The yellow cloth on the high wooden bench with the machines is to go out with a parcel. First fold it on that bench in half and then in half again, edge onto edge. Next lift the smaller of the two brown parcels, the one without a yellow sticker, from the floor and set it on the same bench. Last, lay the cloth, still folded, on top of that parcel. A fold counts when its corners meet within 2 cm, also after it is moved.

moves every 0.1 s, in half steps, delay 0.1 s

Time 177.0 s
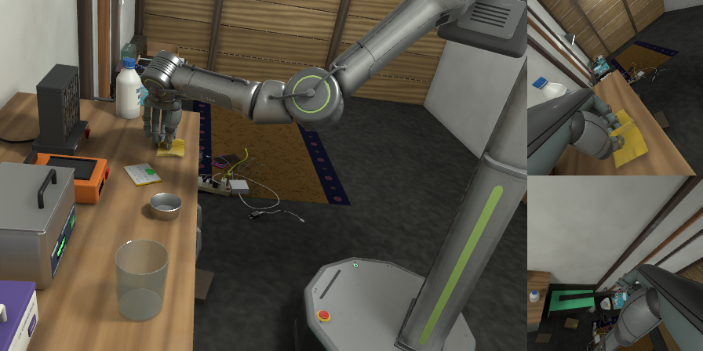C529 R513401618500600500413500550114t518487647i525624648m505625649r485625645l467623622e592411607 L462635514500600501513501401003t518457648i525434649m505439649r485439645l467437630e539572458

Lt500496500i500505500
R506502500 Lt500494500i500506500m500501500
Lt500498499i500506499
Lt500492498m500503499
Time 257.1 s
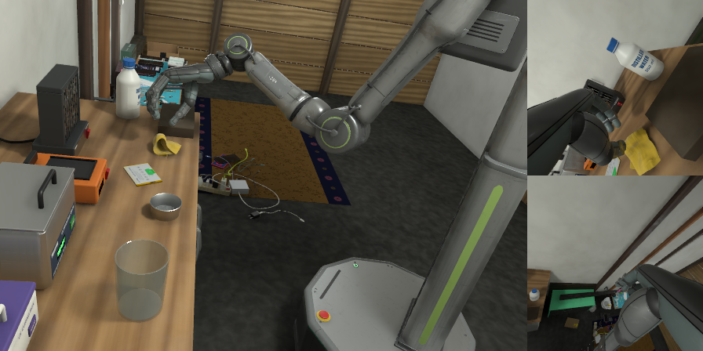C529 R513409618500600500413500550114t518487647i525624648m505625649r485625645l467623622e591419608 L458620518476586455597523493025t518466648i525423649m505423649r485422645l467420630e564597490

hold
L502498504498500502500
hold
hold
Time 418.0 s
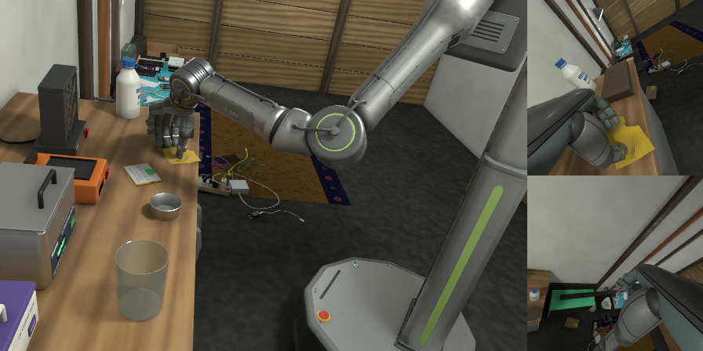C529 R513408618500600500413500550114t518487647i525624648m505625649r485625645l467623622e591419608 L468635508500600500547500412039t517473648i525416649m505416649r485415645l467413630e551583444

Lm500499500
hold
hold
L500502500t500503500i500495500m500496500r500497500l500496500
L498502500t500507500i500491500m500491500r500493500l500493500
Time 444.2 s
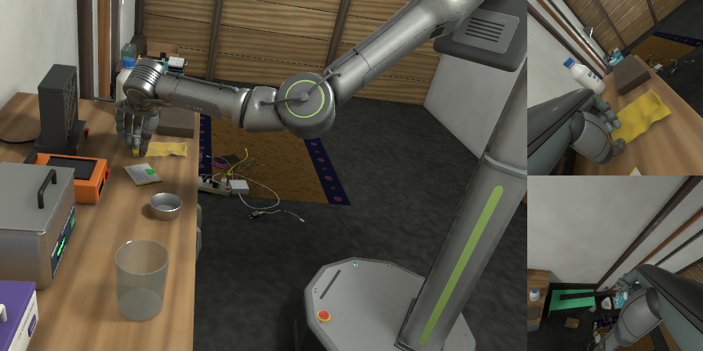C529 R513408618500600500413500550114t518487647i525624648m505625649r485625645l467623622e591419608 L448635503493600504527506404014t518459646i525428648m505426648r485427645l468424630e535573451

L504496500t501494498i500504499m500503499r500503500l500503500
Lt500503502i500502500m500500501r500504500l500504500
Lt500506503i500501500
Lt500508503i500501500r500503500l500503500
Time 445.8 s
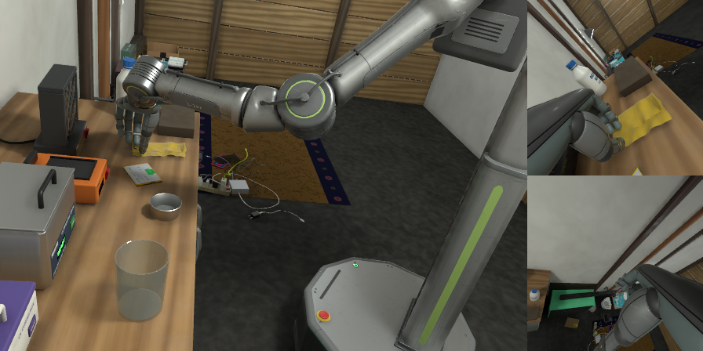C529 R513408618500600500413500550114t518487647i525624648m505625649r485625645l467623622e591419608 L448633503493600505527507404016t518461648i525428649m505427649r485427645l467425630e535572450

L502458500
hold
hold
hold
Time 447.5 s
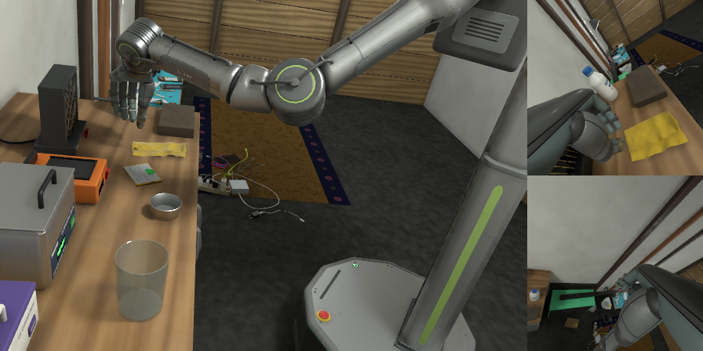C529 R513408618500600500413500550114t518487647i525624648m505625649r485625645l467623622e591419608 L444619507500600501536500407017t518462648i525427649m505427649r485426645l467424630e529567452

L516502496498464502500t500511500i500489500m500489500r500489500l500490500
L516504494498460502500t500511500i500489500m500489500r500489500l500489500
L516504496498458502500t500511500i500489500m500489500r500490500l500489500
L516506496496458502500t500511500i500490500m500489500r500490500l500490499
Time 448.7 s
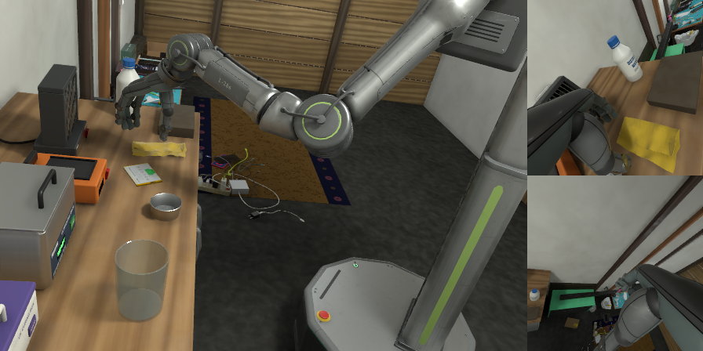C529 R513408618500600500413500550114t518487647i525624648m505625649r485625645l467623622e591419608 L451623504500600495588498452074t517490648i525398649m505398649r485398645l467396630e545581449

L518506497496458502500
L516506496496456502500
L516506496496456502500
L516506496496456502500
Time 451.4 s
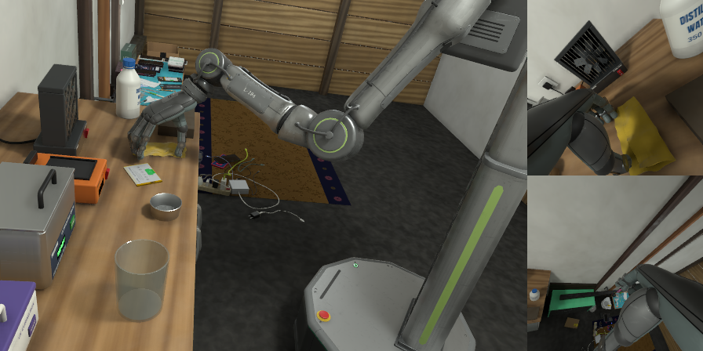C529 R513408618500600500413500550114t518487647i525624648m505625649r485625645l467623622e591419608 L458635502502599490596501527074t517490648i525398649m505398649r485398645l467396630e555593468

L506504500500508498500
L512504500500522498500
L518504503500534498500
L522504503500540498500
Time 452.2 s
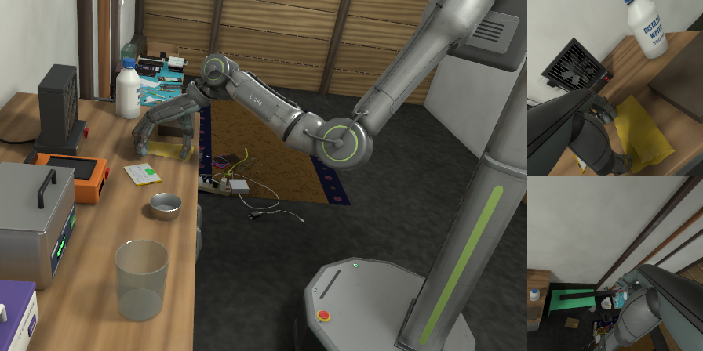C529 R513408618500600500413500550114t518487647i525624648m505625649r485625645l467623622e591419608 L462635502499599489600501496076t519490648i525396649m505398649r485398645l467396630e559593460

L524506503500546498500i501505500
L524506501500546498500t499501500
L522506501500544498500t499498500i501500500m500501500r500503500l500502500
L522508499502544498500t500493499i500501500m500503499r500504500l500504500
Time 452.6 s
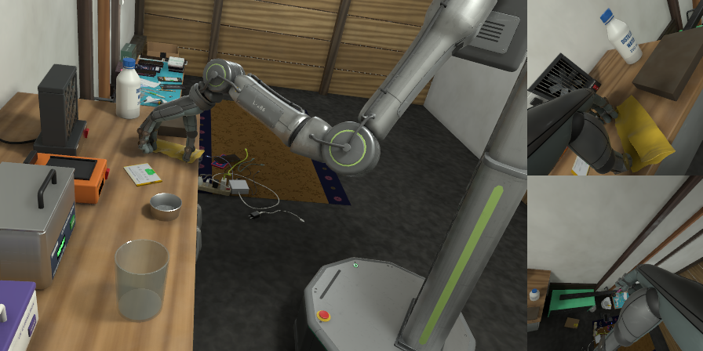C529 R513408618500600500413500550114t518487647i525624648m505625649r485625645l467623622e591419608 L465635503496599489595501470073t518489648i525399649m505398649r485398645l467396630e562593454

L522506501500544498500t500490499i500503500m500504499r500504500
L522506499500546498500t499493500r500503500l500503500
L522506501500546500500m500503500r500504500l500504500
L522506501500544498500i500504500m500503500r500505500l500504500
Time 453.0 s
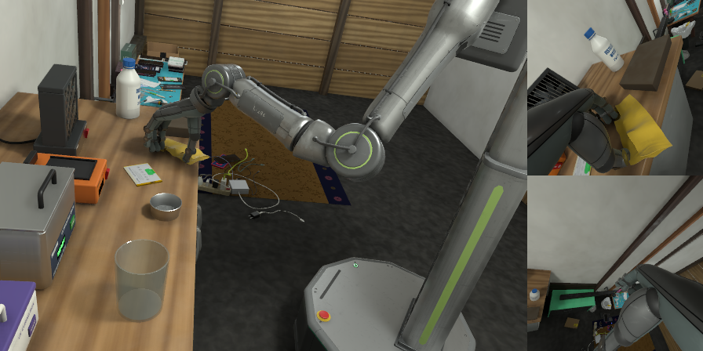C529 R513408618500600500413500550114t518487647i525624648m505625649r485625645l467623622e591419608 L468635504494599491585500447062t520480648i525399649m505402648r485403645l467401630e562591447

L522508499500544498500m500503500r500505500l500504500
L522508499500544498500i500503500m500503500r500504500l500503500
L522506499500544500500t499503500r500503500l500503500
L522506497500544500500i501503500m500502500
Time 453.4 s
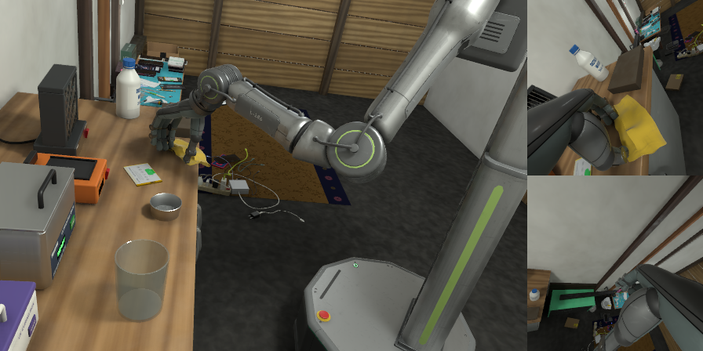C529 R513408618500600500413500550114t518487647i525624648m505625649r485625645l467623622e591419608 L470635504492599493568500427056t518477648i524401649m505405649r485408645l467406630e562589443

L522508499500546498500i501503500r500502500l500502500
L522506499500546498500m500501500
L522506499500544498500m500501500l500502500
L522506499498544498500i501502500r500501500
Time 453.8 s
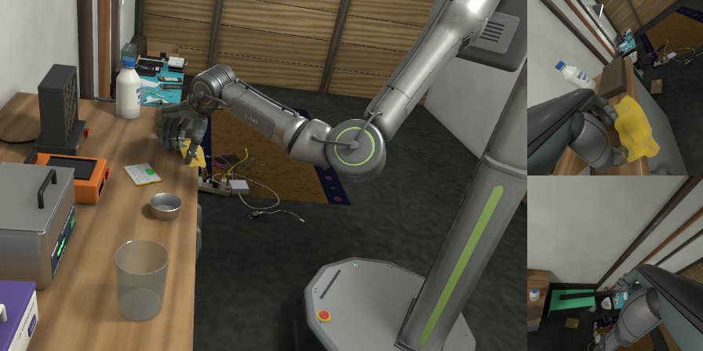C529 R513408618500600500413500550114t518487647i525624648m505625649r485625645l467623622e591419608 L473635505490599495547501412054t518477648i524403649m505407649r485410645l468408630e560586440

L522506501498544498500
L522506499498546498500t501502500m500501500
L518506499500538498500
L514506498
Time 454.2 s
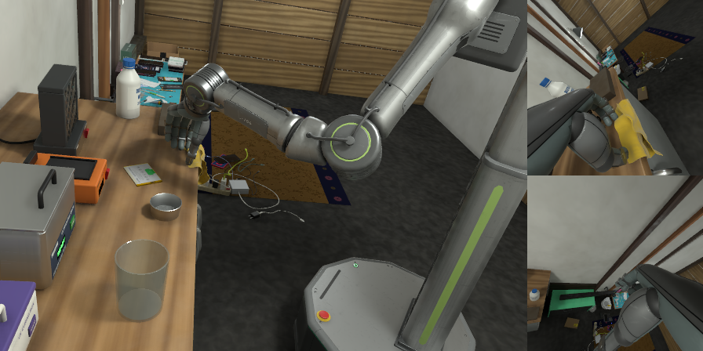C529 R513408618500600500413500550114t518487647i525624648m505625649r485625645l467623622e591419608 L476635505489599498523501403055t517478648i524404649m505408649r485411645l468409630e557584439

hold
L506506498
Lr500501500
hold
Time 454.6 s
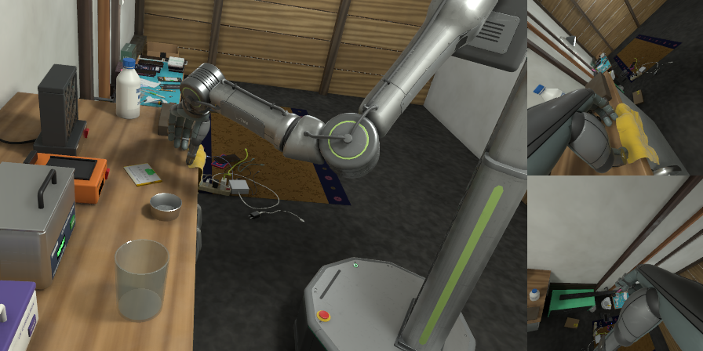C529 R513408618500600500413500550114t518487647i525624648m505625649r485625645l467623622e591419608 L477635505490599499516501401054t517478647i524404649m505408649r485411645l468409630e556584439

L504506498498500500500
hold
hold
hold
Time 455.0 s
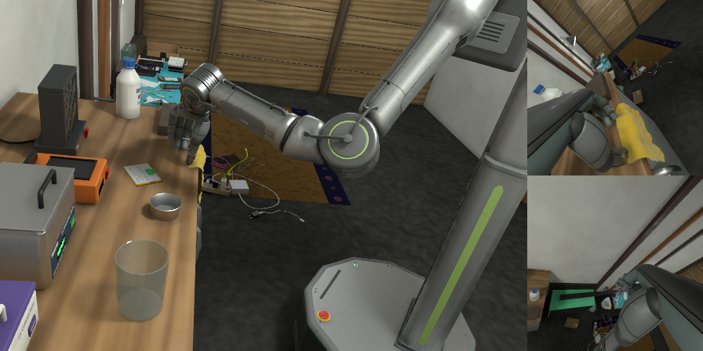C529 R513408618500600500413500550114t518487647i525624648m505625649r485625645l467623622e591419608 L477635505489599499517501401054t517478647i524404649m505408649r485412645l468409630e556584439

hold
hold
hold
hold
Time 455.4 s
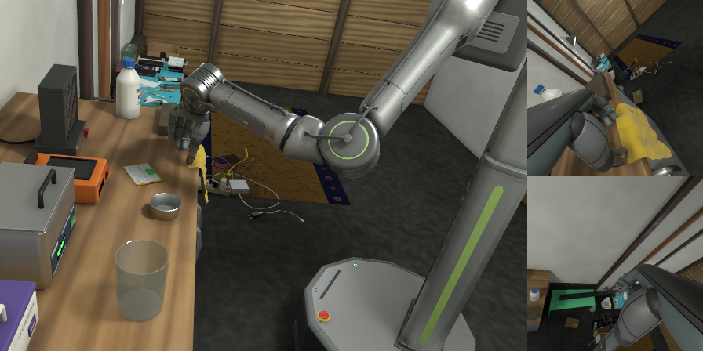C529 R513408618500600500413500550114t518487647i525624648m505625649r485625645l467623622e591419608 L477635505489599499517501401054t517478647i524404649m505408649r485412645l468409630e556584439

hold
hold
hold
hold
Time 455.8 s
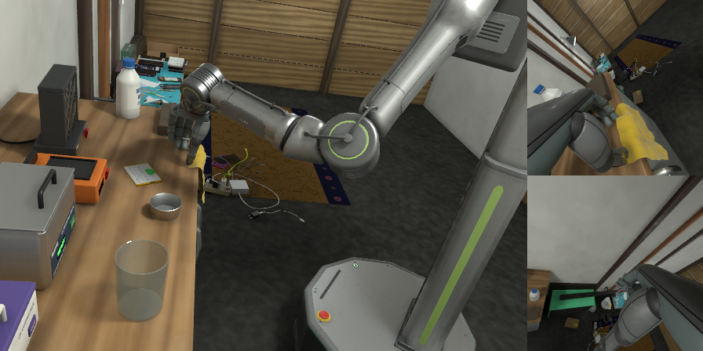C529 R513408618500600500413500550114t518487647i525624648m505625649r485625645l467623622e591419608 L477635505489599499517501401054t517478647i524404649m505408649r485412645l468409630e556584439

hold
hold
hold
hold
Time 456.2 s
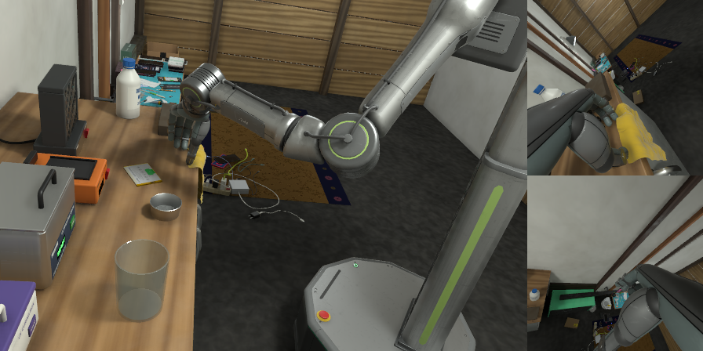C529 R513408618500600500413500550114t518487647i525624648m505625649r485625645l467623622e591419608 L477635505489599499517501401054t517478647i524404649m505408649r485412645l468409630e556584439

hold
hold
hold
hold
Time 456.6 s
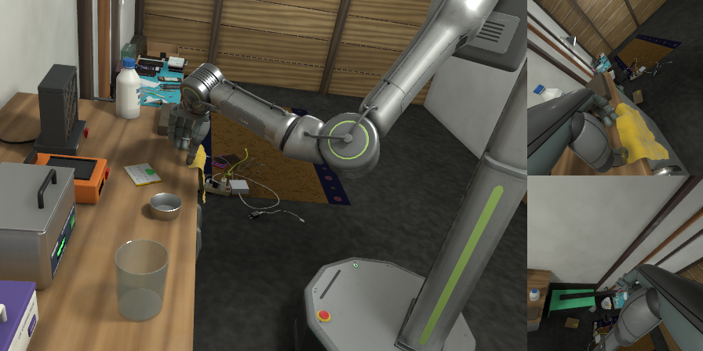C529 R513408618500600500413500550114t518487647i525624648m505625649r485625645l467623622e591419608 L477635505489599499517501401054t517478647i524404649m505408649r485412645l468409630e556584439

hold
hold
L498506498t501505501i501499501m500497501r500496500l500496501
L492506500t501511501i501494501m500491501r500488500l500489501
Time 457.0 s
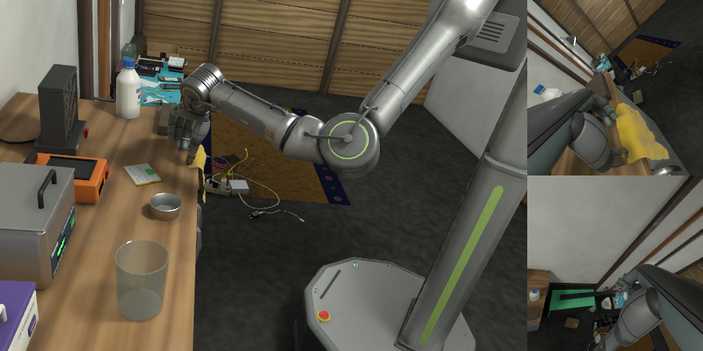C529 R513408618500600500413500550114t518487647i525624648m505625649r485625645l467623622e591419608 L477635505489599499517501401054t517478647i524404649m505408649r485412645l468409630e556584439

L484506500t501514500i500491500m500488500r500485500l500488500
L476506499t500513500r500488500l501493499
L468504501t500510500i499492500m500495500l500495498
L462502501t499507500i500495500
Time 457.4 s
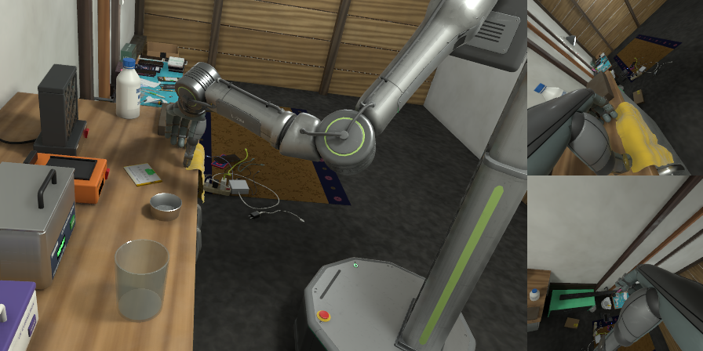C529 R513408618500600500413500550114t518487647i525624648m505625649r485625645l467623622e591419608 L474635505490599499516501401077t519491648i525397649m505396649r485396645l468396631e554583440

L458502501t498505500i500496500
L456500501i500498500l500501500
L452500503t499501500l500502501
L450500503t500495500i500503500m500501499r500502500
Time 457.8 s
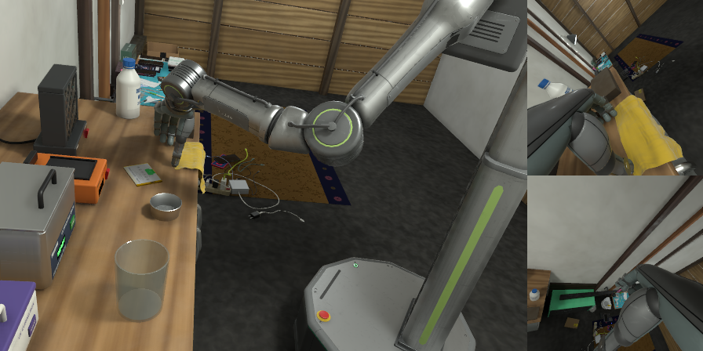C529 R513408618500600500413500550114t518487647i525624648m505625649r485625645l467623622e591419608 L467635506490600499516501401085t518497648i525393649m505395649r485395645l468394629e549581443

L450500505t500488500i500507500m500503499r500505500l500503500
L450498503t501481500i499510501m500505500
L450498503i499509500m500505500r500505500l500504500
L448500503t500491499i500507500m500506500r500506500l499505500
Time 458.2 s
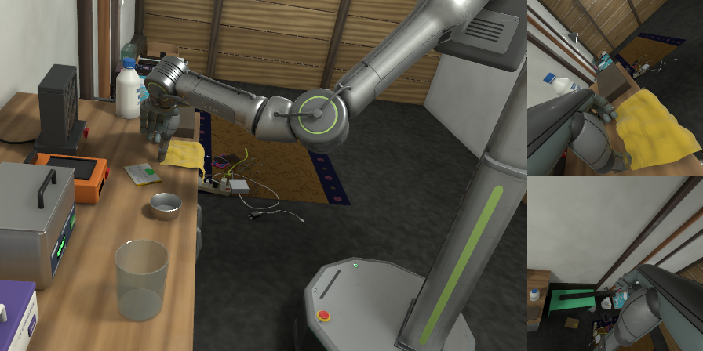C529 R513408618500600500413500550114t518487647i525624648m505625649r485625645l467623622e591419608 L458635506490600499516500401065t519483648i525400649m505399649r485400645l468398630e542578448

L450500503i500506500m500506500r500508500l500508500
L454500505t499500500i500504500m500506500r500508499l500508500
L460498503i500503500m500505500r500507499l500506500
L466498503r500505500l500505500
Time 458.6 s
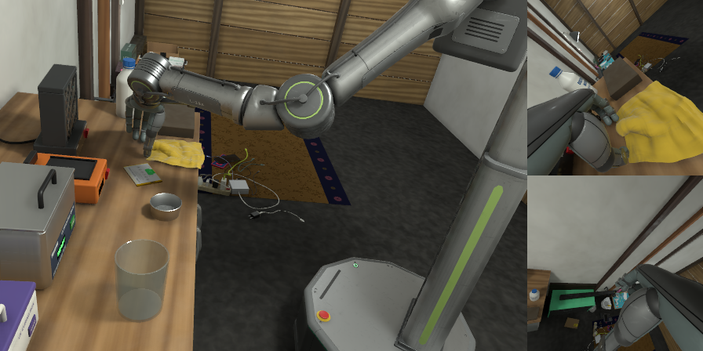C529 R513408618500600500413500550114t518487647i525624648m505625649r485625645l467623622e591419608 L449635507490600499516501401053t519478648i525408649m505407649r485409645l468407630e535574454

L478498501i500501500m500502500l500504500
Li500501500m500502500r500503500
Ll500502500
Li500501500
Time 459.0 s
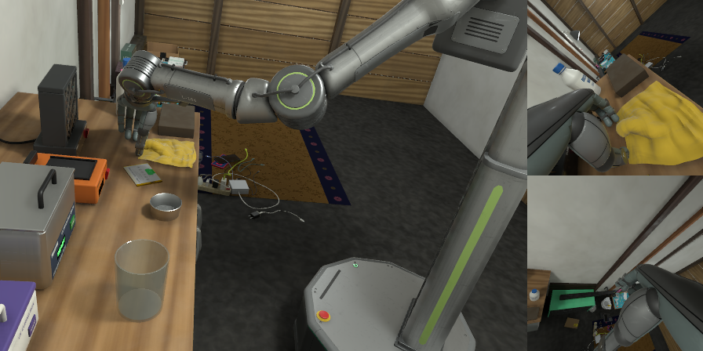C529 R513408618500600500413500550114t518487647i525624648m505625649r485625645l467623622e591419608 L445635507490599499516500401051t518479648i525409649m505410649r485414645l468412630e531571457

Lm500501500r500501500
Ll500501500
L504492500r500501500
L504482500
L502460500i500501500
L502432502t500502500i500499500m500498500r500492500l500493500
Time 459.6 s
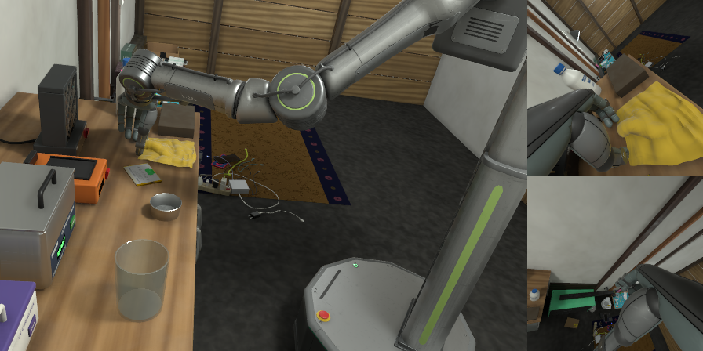C529 R513408618500600500413500550114t518487647i525624648m505625649r485625645l467623622e591419608 L446634507490599498517500401050t518478648i525410649m505411649r485416644l468413630e531571457

L502428500t500505500i500495500m500494500r500489500l500490500
L504450500t500508500i500491500m500491500r500487500l500487500
Lt500510500i500489500m500489500r500489500
Lt500510500i500490500m500490500r500490500l500490499
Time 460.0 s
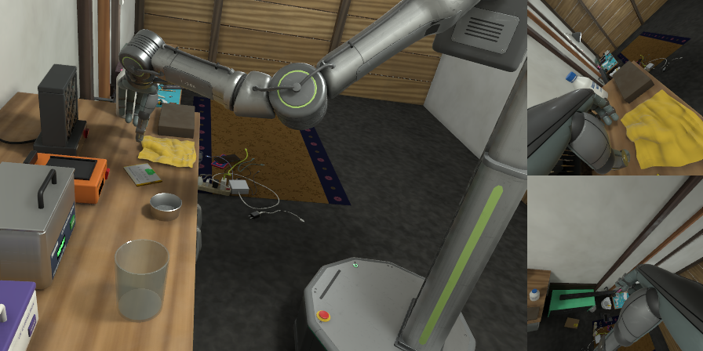C529 R513408618500600500413500550114t518487647i525624648m505625649r485625645l467623622e591419608 L446624507489599498517500401063t518484648i525403649m505404649r485403645l468400630e530569453

hold
hold
L512472496500500494500t500497500i500501500m500501500r500501500l500501501
L522446493502500488500t500493500i500505500m500505500r500505500l500507501
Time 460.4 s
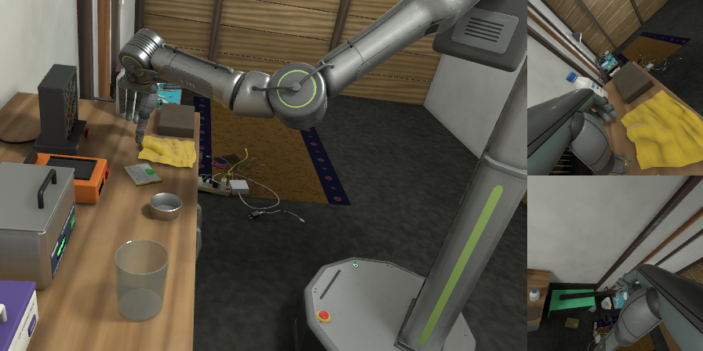C529 R513408618500600500413500550114t518487647i525624648m505625649r485625645l467623622e591419608 L446624507490599498517500401079t518492648i525396649m505396649r485395645l468392629e530569453

L528430491502498484500t500490500i500509500m500508500r500508500l500510501
L530432491502498484500t500495500i500511500m500510500r500510500l500511500
L522454495502498488500t500496500i500505500m500505500r500505500l499503499
L514474498t500497500i500505500m500505500r500505500l499503500
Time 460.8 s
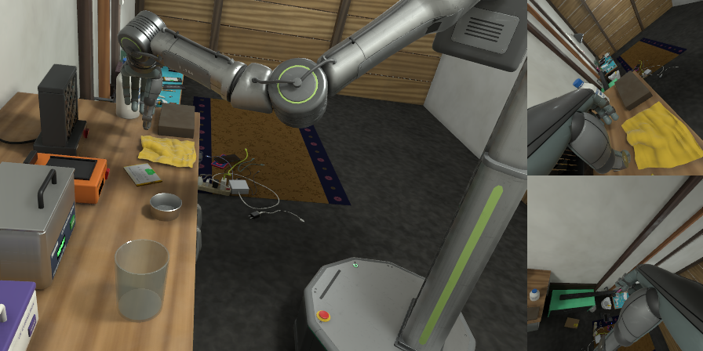C529 R513408618500600500413500550114t518487647i525624648m505625649r485625645l467623622e591419608 L450614505498600500517500402060t518484648i525406649m505405649r485405645l468405630e529566449

Lm500504500r500503500
Lt500501500i500501500m500500501l500502500
Lt500492499i500504500m500501500
Lt500499500i500501500m500501500
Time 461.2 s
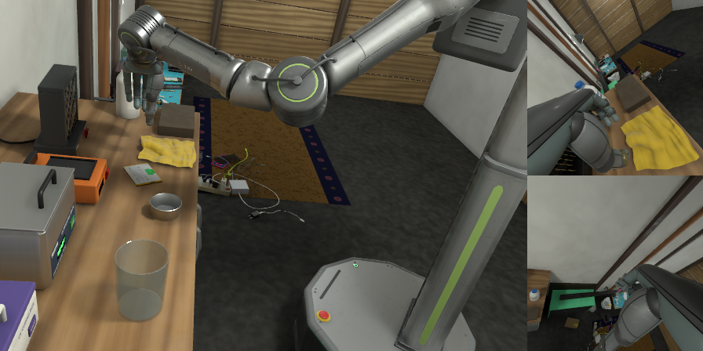C529 R513408618500600500413500550114t518487647i525624648m505625649r485625645l467623622e591419608 L451612505500600500518500402056t518482648i525409649m505408649r485408645l467406630e529565448

L510502500t500496500i500504500m500505500r500504500l500503500
L520510503500502500500t500496500i500506500m500508500r500507500l500507500
L534520503500504500500t500492500i500509500m500510500r500510500l500510500
L542524505t500490500i500505500m500505500r500505500l500505500
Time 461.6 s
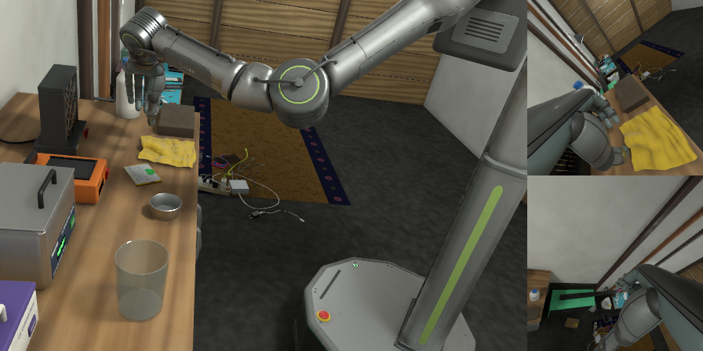C529 R513408618500600500413500550114t518487647i525624648m505625649r485625645l467623622e591419608 L453613505500600500517500401043t518476648i525415649m505414649r485413645l467411630e530566447

L548530505500506500500t499497500i500505500m500505500r500505500l500505500
L554534508500506500500t499497500r500503500
L558540506500506500500t500498500i500502500m500501500
L556542506500506500500t501487498i500506499m500503499
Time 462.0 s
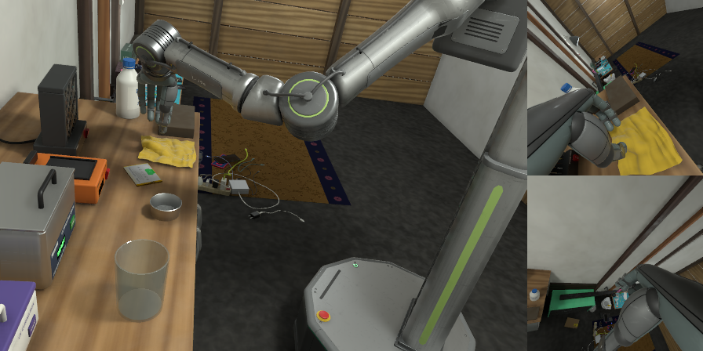C529 R513408618500600500413500550114t518487647i525624648m505625649r485625645l467623622e591419608 L460619506500600500514500401031t518469648i525421649m505421649r485420645l467418630e535571446

L552544505500506502500t500499500i500501500m500501500
L548546507500506500500t500497499i500502499m500502499
L540546505500504500500t499505501i500497500m500499500
L530542503500504500500t500503501
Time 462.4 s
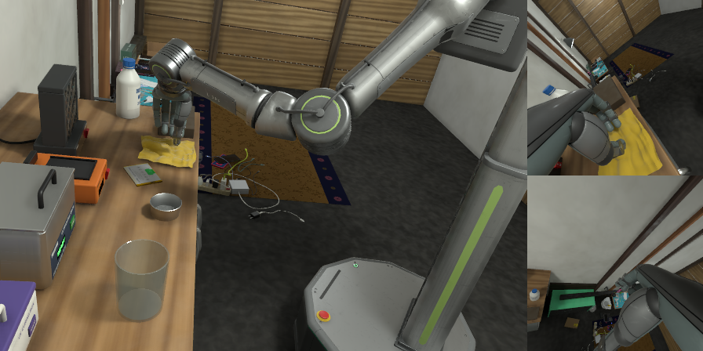C529 R513408618500600500413500550114t518487647i525624648m505625649r485625645l467623622e591419608 L469627507500600500511500401023t518464647i525424648m505422648r485420645l467418630e542576444

L522536503i500498501m500499501
L516532502
L510522502
L506512500
